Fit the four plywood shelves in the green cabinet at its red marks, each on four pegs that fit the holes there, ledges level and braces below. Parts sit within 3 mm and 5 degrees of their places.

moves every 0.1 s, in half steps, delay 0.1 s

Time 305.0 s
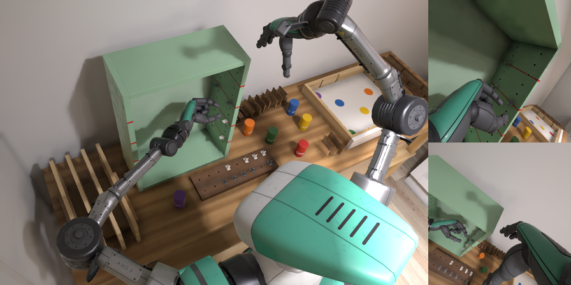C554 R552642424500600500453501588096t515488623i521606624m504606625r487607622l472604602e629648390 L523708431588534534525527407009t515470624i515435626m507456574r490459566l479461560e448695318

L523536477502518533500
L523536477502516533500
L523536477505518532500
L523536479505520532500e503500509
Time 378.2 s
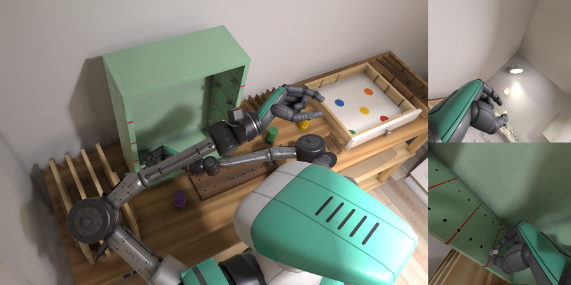C554 R469754404413520454454505589002t516534624i516558626m506544568r490541561l478540555e603724409 L572638383598489482486529405009t515470624i515435625m507457574r490460566l478461559e456683328

R500500500
hold
R500498500
R498498499
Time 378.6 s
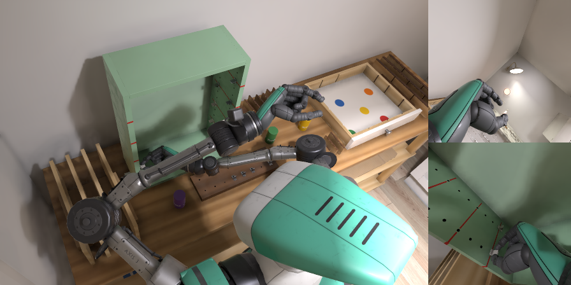C554 R469754405413520454454505589002t516534624i516558626m506544568r490541561l478540555e603724409 L572638383598489482486529405009t515470624i515435625m507457574r490460566l478461559e456683328

hold
hold
hold
R497500498
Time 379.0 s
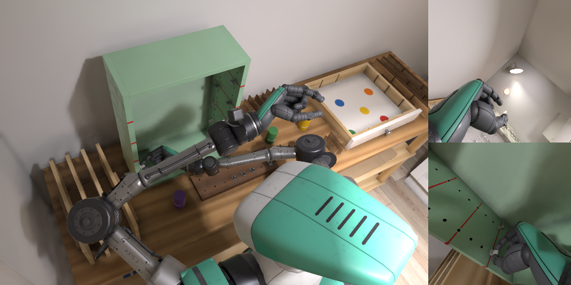C554 R468754404413520454454505589002t516534624i516558626m506544568r490541561l478540555e603724409 L572638383598489482486529405009t515470624i515435625m507457574r490460566l478461559e456683328

R494498494501502498500
R494498494
R493498496
hold
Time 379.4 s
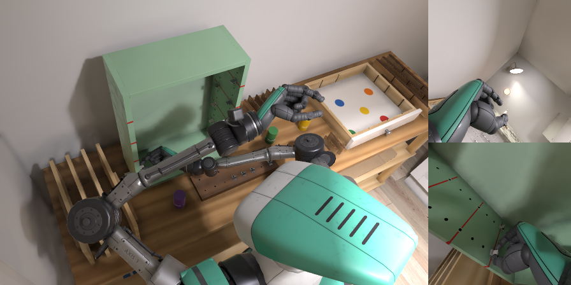C554 R467754404413521455455505589002t516534624i516558626m506544568r490541561l478540555e601723409 L572638383598489482486529405009t515470624i515435625m507457574r490460566l478461559e456683328

R497500498
hold
hold
R500498500
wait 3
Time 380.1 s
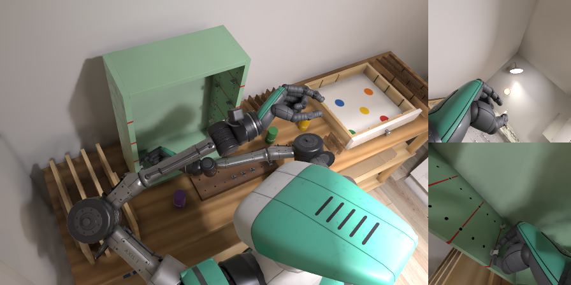C554 R467754403413521455455505589002t515534624i516558626m506544568r490541561l478540555e601723409 L572638383598489482486529405009t515470624i515435625m507457574r490460566l478461559e456683328

Rt501502500i500498500
Rt501500500i500499500
Rt500499500i500501500
Rt500498500i500502500
Rt500498500i500503500
Rt500497500i500503500
Ri499505500m500500502r500500502l500500501
Rl500500502
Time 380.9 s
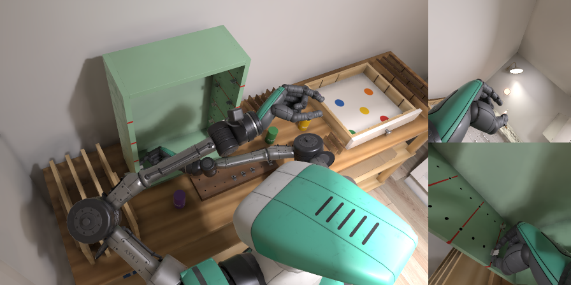C554 R466754403413521455455505589007t515531624i516561626m506544568r490541561l478540555e600723409 L572638383598489482486529405009t515470624i515435625m507457574r490460566l478461559e456683328

Rm500500502r500500503l501499503
Rm500500502
R504500501m500500502r500500502l501500502
R511500505m500500502r500500502
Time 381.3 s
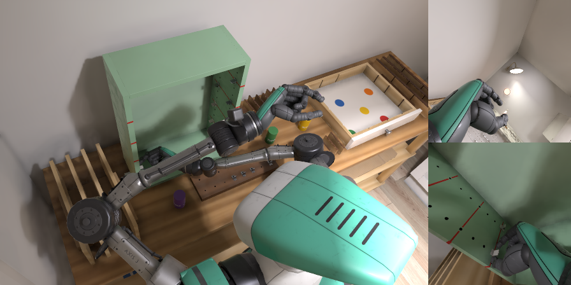C554 R467754403413521455455505589010t515529624i515564626m506544571r490541564l479539558e600723409 L572638383598489482486529405009t515470624i515435625m507457574r490460566l478461559e456683328

R519500510m500500502
R527498513m500500502
R538498518500498500500
R553500525503496499500m500500501
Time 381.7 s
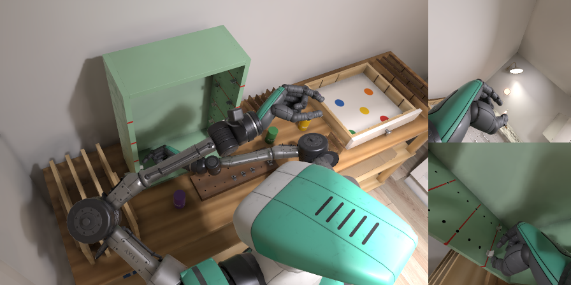C554 R471754406413521455455505589010t515529624i515565626m506544573r490541566l479539559e604723410 L572638383598489482486529405009t515470624i515435625m507457574r490460566l478461559e456683328

R562500522511490498500
R561496509522482495500
R556496499526476493500e552474505
R555496493527476492500e548472503
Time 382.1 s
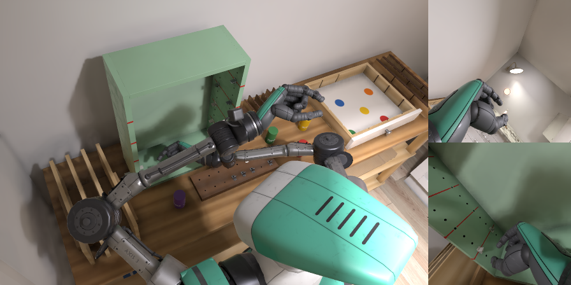C554 R484754409418528450447496585010t515529624i515565626m506544574r490541566l479539559e617721411 L572638383598489482486529405009t515470624i515435625m507457574r490460566l478461559e456683328

R555496489528474490500
R558494485528474490500
R559494486525474490500
R560496485525472490500
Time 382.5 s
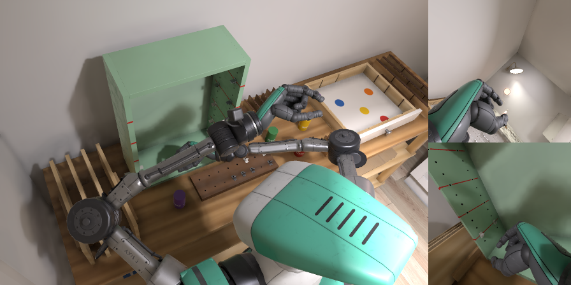C554 R497754406431545443432485571010t515529624i515565626m506544574r490541566l479539559e627716411 L572638383598489482486529405009t515470624i515435625m507457574r490460566l478461559e456683328

R560496485525472490500
R563496484527472492500
R565496485527472492500e545486487
R565496488525474490500
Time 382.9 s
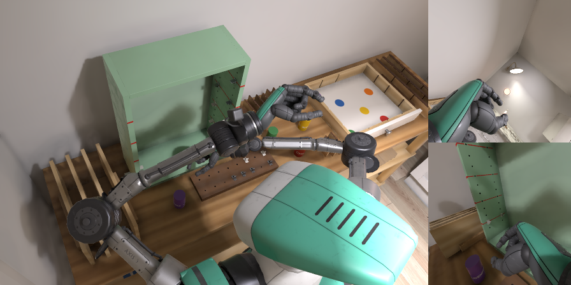C554 R512754403447561442418477552010t515529624i515565626m506544574r490541566l479539559e638715408 L572638383598489482486529405009t515470624i515435625m507457574r490460566l478461559e456683328

R568494492524474492500
R569496493526472493500
R572498497526472493500
R570496503527472492500
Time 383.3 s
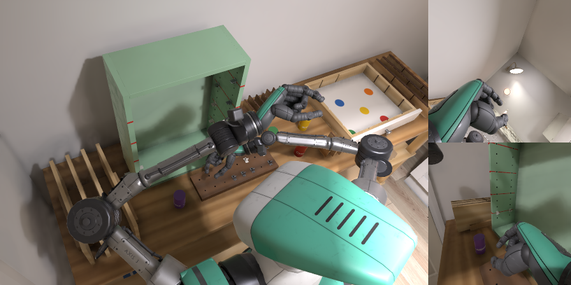C554 R527754402462575446408474530010t515529624i515565626m506544574r490541566l479539559e648712404 L572638383598489482486529405009t515470624i515435625m507457574r490460566l478461559e456683328

R570496510527472492500
R572496519526474493500
R571496527526474493500e525480483
R568498538527474492500
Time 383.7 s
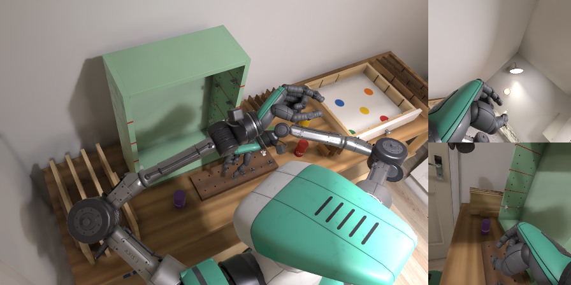C554 R544754405476587457403476506010t515529624i515565626m506544574r490541566l479539559e656709399 L572638383598489482486529405009t515470624i515435625m507457574r490460566l478461559e456683328

R562498551529474493500
R552500559528476494500
R541500565528476494500
R528504566529476493500
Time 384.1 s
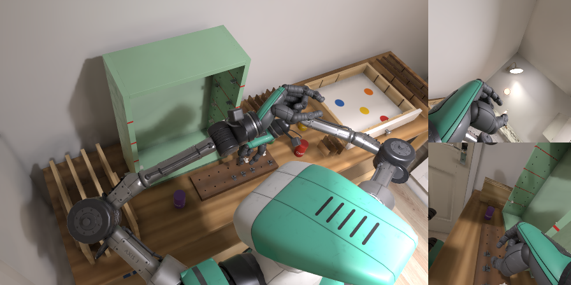C554 R557754417487595473403482483010t515529624i515565626m506544574r490541566l479539559e659706397 L572638383598489482486529405009t515470624i515435625m507457574r490460566l478461559e456683328

R514508562529476493500
R501512553528476494500
R495520540522478495500
R492534523515484496500e476502515
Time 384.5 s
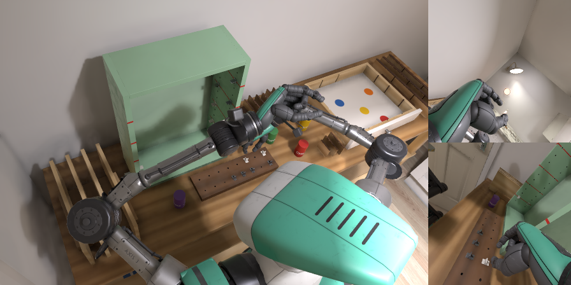C554 R560757430494599491408491463010t515529624i515565626m506544574r490541566l479539559e654706401 L572638383598489482486529405009t515470624i515435625m507457574r490460566l478461559e456683328

R494538508509492497500
R498530499
R502522494
hold
